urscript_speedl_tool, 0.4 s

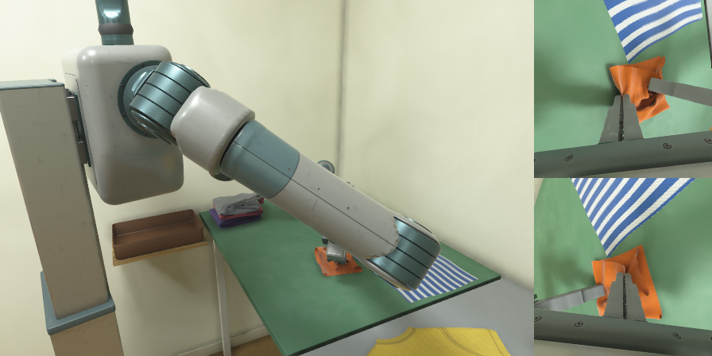R 213 611 966, 20 82 53, -29 57 -77, 2. L 192 615 1039, 5 88 -48, 8 -48 -87, 3. Base. Camera 1414, -1 33 94, 100 3 0

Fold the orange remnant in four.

speedl(in_tool([0.009, 0.006, -0.009, 0.09, -0.05, 0.01]), a=5) # right
rq_move(255) # right
speedl(in_tool([0.000, 0.000, 0.000, 0.00, 0.00, 0.00]), a=5) # left
rq_move(255) # left
set_base([0.000, 0.000, 0.000])
